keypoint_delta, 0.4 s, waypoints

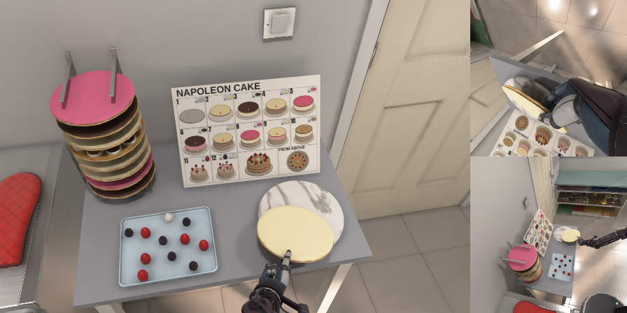R 119 837 399, 36 -10 93, 4 99 9, 6, tips 13 29 105, 20 48 105, 5 48 105, -8 35 47, -18 35 42. Base. Camera 1721, -1 76 65, 100 1 0

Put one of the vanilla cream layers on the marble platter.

R499503498502544504500531497t501512497i499496499m500495499r500500500l500500500 B500500500
